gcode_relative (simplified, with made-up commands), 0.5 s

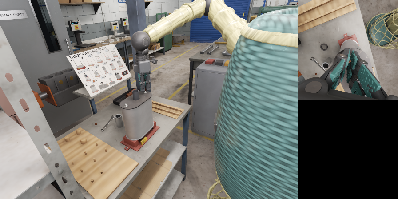R 540 -287 273, 0 1 -100, -61 79 1, 6. Base. Camera 240 414 627, 32 -81 -49, -94 -33 -7

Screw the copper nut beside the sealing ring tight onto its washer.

G91 G1 X0.8 Y-0.3 Z-11.2 A0.0 B0.0 C0.0 S0.4
